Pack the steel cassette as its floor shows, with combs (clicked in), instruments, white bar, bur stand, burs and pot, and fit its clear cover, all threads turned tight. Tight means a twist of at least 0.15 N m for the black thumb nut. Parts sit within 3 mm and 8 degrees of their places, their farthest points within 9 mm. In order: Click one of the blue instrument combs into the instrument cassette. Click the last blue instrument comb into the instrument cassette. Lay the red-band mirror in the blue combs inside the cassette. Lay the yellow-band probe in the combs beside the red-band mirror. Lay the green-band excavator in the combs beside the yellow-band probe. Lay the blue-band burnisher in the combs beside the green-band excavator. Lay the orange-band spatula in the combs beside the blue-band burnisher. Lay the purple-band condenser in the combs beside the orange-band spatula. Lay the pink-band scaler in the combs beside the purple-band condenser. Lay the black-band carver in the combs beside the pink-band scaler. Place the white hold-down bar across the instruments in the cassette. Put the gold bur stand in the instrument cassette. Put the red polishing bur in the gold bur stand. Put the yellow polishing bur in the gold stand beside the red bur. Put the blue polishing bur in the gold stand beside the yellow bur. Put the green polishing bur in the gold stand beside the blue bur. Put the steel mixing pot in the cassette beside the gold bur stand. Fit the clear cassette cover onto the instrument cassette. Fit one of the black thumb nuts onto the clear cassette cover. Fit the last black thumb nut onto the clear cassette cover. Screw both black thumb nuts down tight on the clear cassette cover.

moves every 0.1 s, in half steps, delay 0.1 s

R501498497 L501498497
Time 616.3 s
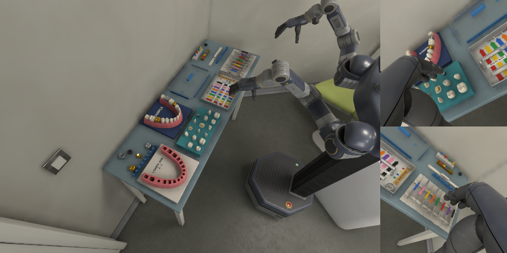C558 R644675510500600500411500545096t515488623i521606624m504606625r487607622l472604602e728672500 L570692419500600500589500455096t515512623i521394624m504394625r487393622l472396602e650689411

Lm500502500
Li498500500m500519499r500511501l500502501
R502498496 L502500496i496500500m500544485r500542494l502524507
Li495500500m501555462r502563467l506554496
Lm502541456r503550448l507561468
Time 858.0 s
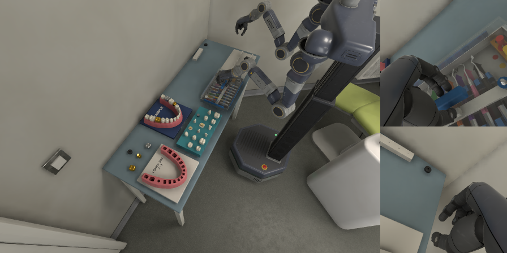C558 R595713584500600500419500558009t514529625i516564626m506544574r490541566l479539559e658708524 L559738484498600499588501453028t514476625i523433626m506433626r490459559l478460553e627711411

Lt501501500r500500504l500500502
Lt500497500r500500502
L501496497t500496500i500500499r500500502l501500502
L501488497
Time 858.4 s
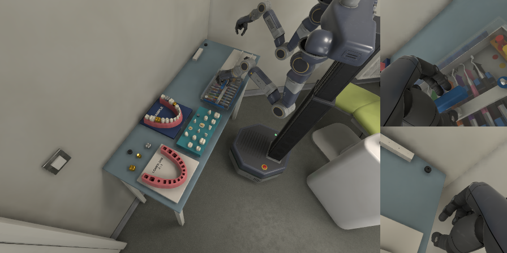C558 R595713584500600500419500558009t514529625i516564626m506544574r490541566l479539559e658708524 L559739484498600499588501453031t515478624i523432626m506432626r490459564l478460556e627711411

L501474497l500500502
L502456499r500500501l500500502
L502444499
L502450499
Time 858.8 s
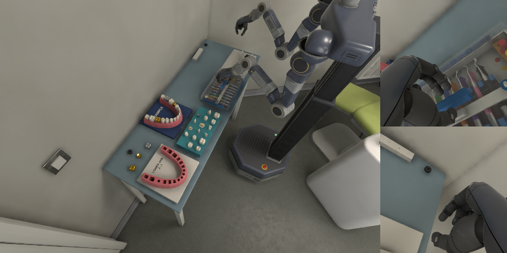C558 R595713584500600500419500558009t514529625i516564626m506544574r490541566l479539559e658708524 L559733484498600499588501453028t515475624i523432625m506432626r490460566l478460558e625711413

L502464499
L502480499
hold
hold
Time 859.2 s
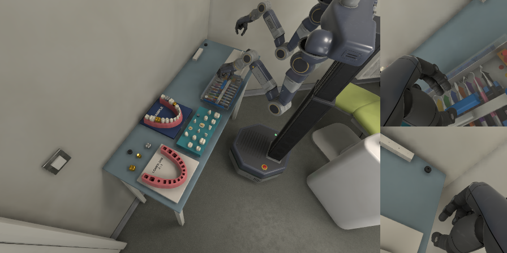C558 R595714584500600500419500558009t514529625i516564626m506544574r490541566l479539559e658708524 L559725484498600499588501453028t515475624i523432625m506432626r490460566l478460559e623711416

hold
B502502500
B509509500
B519518501
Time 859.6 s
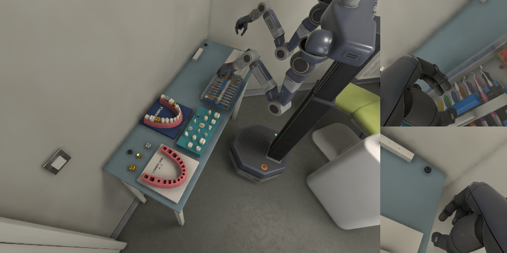C558 R595713584500600500419500558009t514529625i516564626m506544574r490541566l479539559e657708524 L558725484498600499588501453028t515475624i523432625m506432626r490460566l478460559e622711416

B528528502
L487504495501500497500 B535535502
B540540502
B543542503
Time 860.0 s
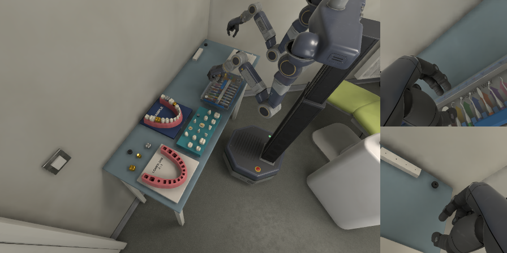C558 R576713578500600500419500558009t514529625i516564626m506544574r490541566l479539559e642708519 L540725478499600499589501453028t515475624i523432625m506432626r490460566l478460559e607711412

B543542503
L507498500 B540540502
B536535502
B529529502
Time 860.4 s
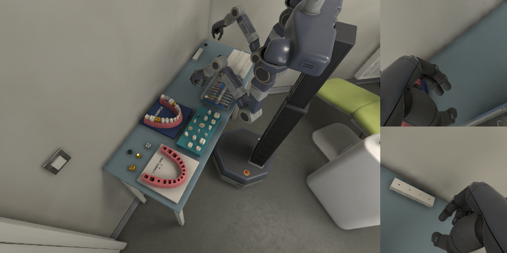C558 R549714571500600500418501557009t514529625i516564626m506544574r490541566l479539559e616708512 L514725470499600499589500454028t515475624i523432625m506432626r490460566l478460559e582711404

B521521501
B512511500
hold
hold
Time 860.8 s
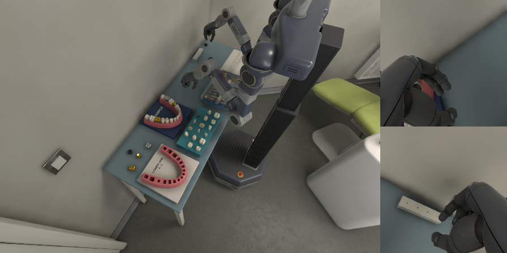C558 R538713567501600500418501557009t514529625i516564626m506544574r490541566l479539559e603708508 L503725466499600499589500454028t515475624i523432625m506432626r490460566l478460559e569711400

hold
hold
hold
hold
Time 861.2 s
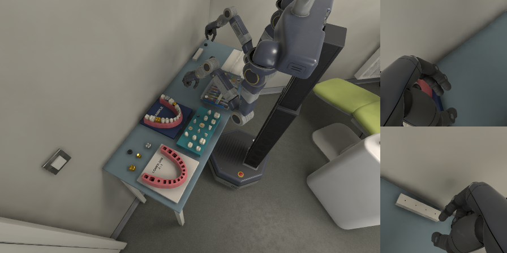C558 R540713568500600500418500557009t514529625i516564626m506544574r490541566l479539559e603708509 L505725467499600498589501454028t515475624i523432625m506432626r490460566l478460559e569711400

hold
hold
hold
hold
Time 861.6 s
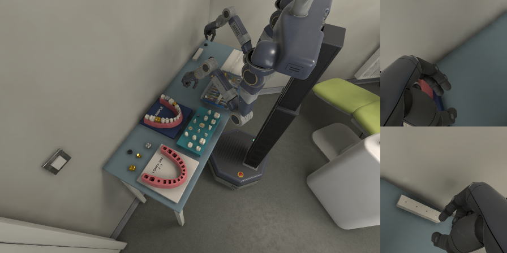C558 R539713568500600500418500557009t514529625i516564626m506544574r490541566l479539559e603708508 L504725467499600499589500454028t515475624i523432625m506432626r490460566l478460559e569711400

Rt501499500i499502501
Rt500491501i500512502m500500510
Rt500477502i502525502m499508529
Rt500466499i506533499m499534546
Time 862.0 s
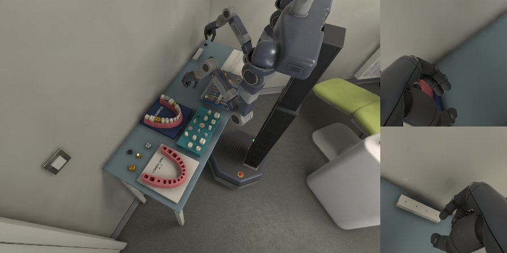C558 R539714568500600500418500557018t515524625i515572627m506543580r490541566l479539559e603708509 L504725467499600499589500454028t515475624i523432625m506432626r490460566l478460559e569711400

Rt501468497i505528497m498554539
Ri506517497m502552520
Rm502531503
Rt500497499m502513499
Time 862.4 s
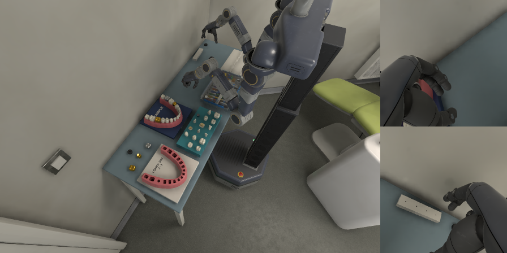C558 R539713568500600500418500557096t515489623i522604625m505599626r490541566l479539559e603708509 L504725467499600499589500454028t515475624i523432625m506432626r490460566l478460559e569711400

hold
hold
hold
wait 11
Rt500505501i500499500m500498500 L495494489
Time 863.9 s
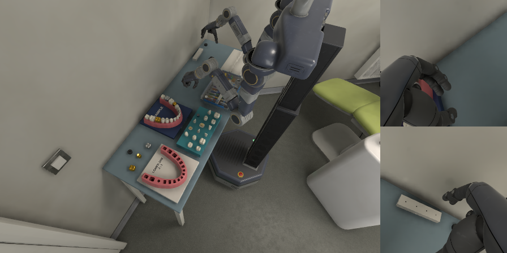C558 R539713568500600500418500557096t515488623i523604625m506606625r490541566l479539559e603708509 L504725467499600499589500454028t515475624i523432625m506432626r490460566l478460559e569711400

Rt500515501i500490500m500489500 L486488476500498500500
Rt500516501i500489500m500487500 L474478457500496500500
Rt500513500m500488500 L462472441502494499500
Rt499513500i501491499m500488500 L452468426502492499500
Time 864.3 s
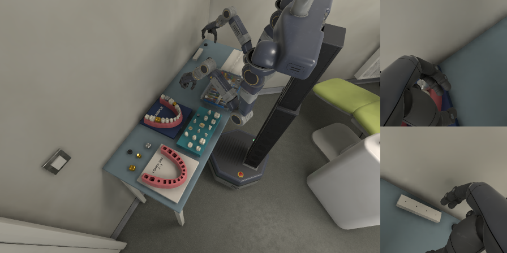C558 R539713568500600500418500557076t516503624i523593626m506595625r490541566l479539559e603708509 L500722461499600499590500456028t515475624i523432625m506432626r490460566l478460559e569711400

Rt499514500i501488500m500488500 L447466418500492500500
Rt500513500i500488500m500488500 L445470414500490500500
Rt500504500i500488500m500488500 L445474414500490500500
Rt500502500i500495500m500495500 L445478414500492500500
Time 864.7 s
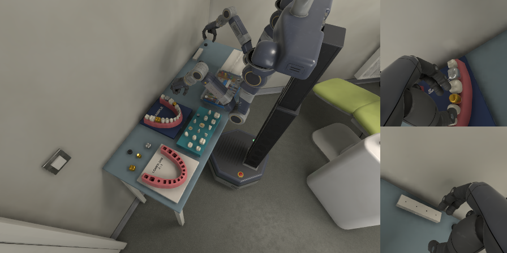C558 R539713568500600500418500557047t515518624i524580625m506580625r490541566l479539559e603708509 L488715443500600499593500463028t515475624i523432625m506432626r490460566l478460559e566711403

R501500504t500502500i500495500m500495500 L443482413500492500500
R499508520500498500500 L443486413500490500500
R500516539500496500500t500503500i500497500 L443492413500490500500
R500530560500496500500t501514497i499492498m500492498r500500498l500500498 L443498413500490500500
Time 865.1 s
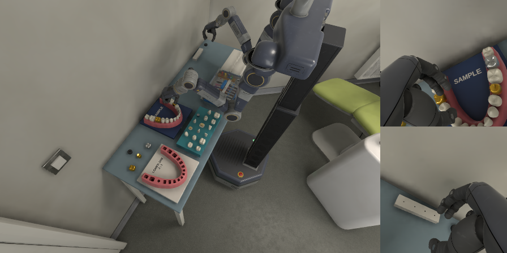C558 R539715571500600499417501556039t515519624i524573625m506574625r490541566l479539559e602707509 L475712424500600500595500469028t515475624i523432625m506432626r490460566l478460559e558710407

R497540577501494502500t500504500i500498500m500498500r500499500l500499500 L445500414500490500500
R498548586501492502500t500497501i500502501m500502501l500500501 L449502421501492502500
R499556588501492502500 L455506429499494503500
R497562584503494501500i500503500r500500501 L468506449498494501500
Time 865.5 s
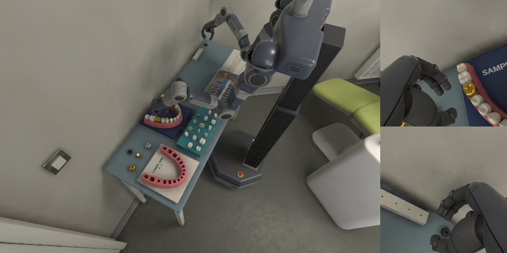C558 R538725588500600499415501552034t515523624i524572626m506572625r490540565l478539559e599704516 L463712406500600500597500475028t515475624i523432625m506432626r490460566l478460559e548708407

R498562579503494501500 L482502469
R498560569 L494500485
R500556553501496502500 L499500496
R499540534 L502500499
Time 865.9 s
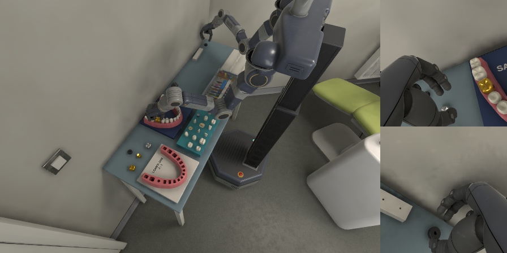C558 R537738604500600499413501548036t515520625i524574625m507569625r490540566l478539560e596699526 L459713400500600500597500477028t515475624i523432625m506432626r490460566l478460559e544706407

R495526521m500507500
R492514513m500509500
R488508508m499511500
Rm499513501
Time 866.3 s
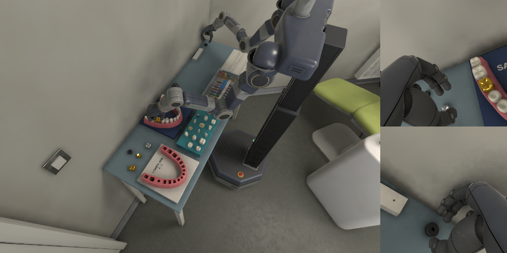C558 R538743607498600501412498548034t515520625i524574625m507565624r490540566l478539560e596697529 L459713399500600500597500477028t515475624i523432625m506432626r490460566l478460559e544706407

Rm499515501
R487504506497500495500m499517502
Rm499518501
Rm498519501 L496502505
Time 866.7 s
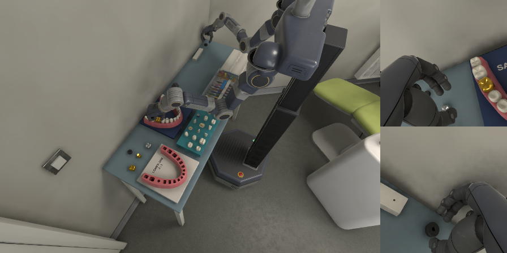C558 R539743607498600502412497548035t515520625i524574625m507567624r490540566l478539560e597698528 L459713399500600500597500477028t515475624i523432625m506432626r490460566l478460559e544706407

R486502507m498519501 L494504509
Rm498519501
Rm498519500
Rm498519500
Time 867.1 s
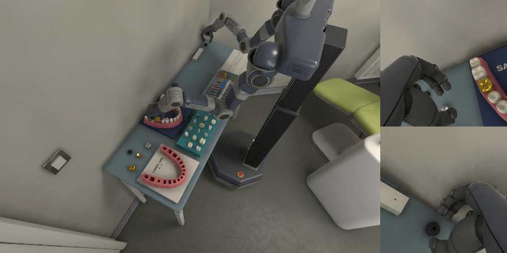C558 R539743607498600502412497547037t515520625i524574625m506571625r490540566l478539560e597698528 L459713400500600500597500477028t515475624i523432625m506432626r490460566l478460559e544706407

hold
R483500511t500503500i500497500m499509501
R487500509497502495500t500507499i500498500m500501500
R492500506497504495500t501515497i500494499m500495498r500501498l501500498
R502500499496510493500t500501500i500499500m500501500r500501500l501500500
R510500493494518494500m500505501
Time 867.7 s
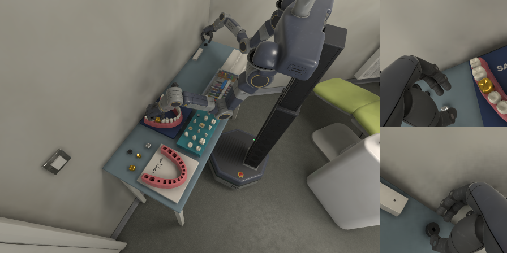C558 R538743607498600502413497549026t515527624i524571625m506566624r490540566l479539560e597699527 L459713400500600500597500477028t515475624i523432625m506432626r490460566l478460559e544706407

R513498491496526498500m500506502r500500501l500500501
R510494491499532498500t500497500m500504501
R506496491499534498500m500501500
R501498497499536498500m500499500
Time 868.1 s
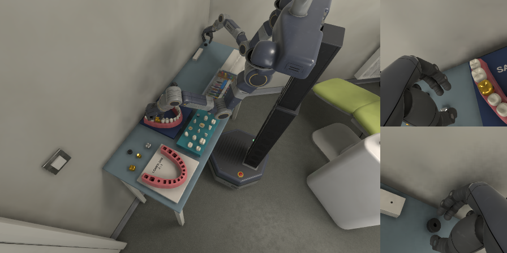C558 R540743606499600500423500564032t515524625i524570625m506572626r490541566l479539560e597701523 L458713401500600499597500477028t515475624i523432625m506432626r490460566l478460559e544706407

R497500499500538500500
R496500501501538502500
R496500501501538502500
R496500501502538503500
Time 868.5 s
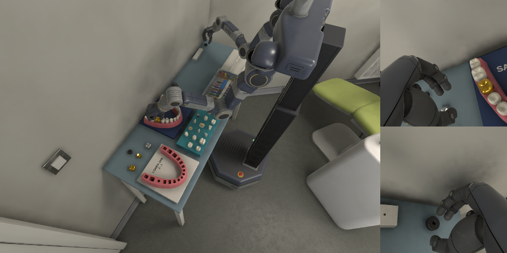C558 R540743606499600500444499583032t515524624i524570625m506571626r490541566l479539560e596702519 L458713400500600500597500477028t515475624i523432625m506432626r490460566l478460559e544706407

R496500501504538507500
R495502503504536509500
R493500504504534509500
R492500503503532508500
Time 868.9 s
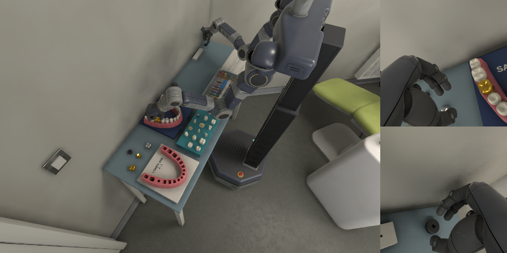C558 R538744607495600503470496595032t515524624i524570625m506571626r490541566l479539560e594703516 L458713400500600500597500477028t515475624i523432625m506432626r490460566l478460559e544706407

R494500502502524506500
R498500501501516504500
hold
hold
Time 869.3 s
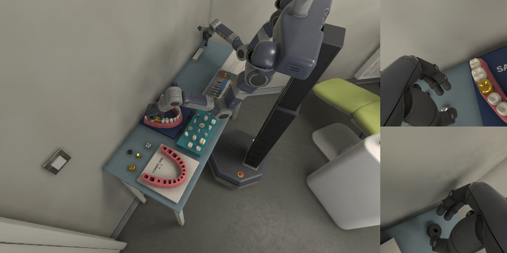C558 R537744608491599506488493599032t515524624i524570625m506571626r490541566l479539560e592702516 L458714400500600500597500477028t515475624i523432625m506432626r490460566l478460559e544706407

hold
R507514503
R511530505501500502500
R511538505
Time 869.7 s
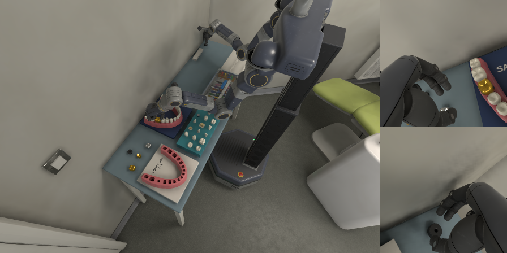C558 R537745608491599506489493599032t515524624i524570625m506571626r490541566l479539560e592702516 L458713400500600500597500477028t515475624i523432625m506432626r490460566l478460559e544706407

R507536503t500504500i500496500m500495500
R504522502m500494500
R503508501t500504500i500496500m500494499
R503502501t500504500i500496500m500494499
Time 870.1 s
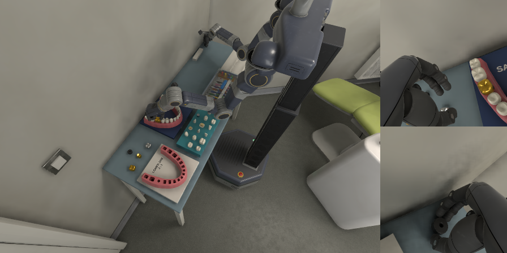C558 R538752609490599506489493599026t515526624i524568625m506567626r490541566l479539560e593702516 L458713401500600500597500477028t515475624i523432625m506432626r490460566l478460559e544706407

Rt500504500i500496500m500495500
Rt500499500i500495500m500501500
Ri500495500m500501500
Rt500503499i500499500m500498499
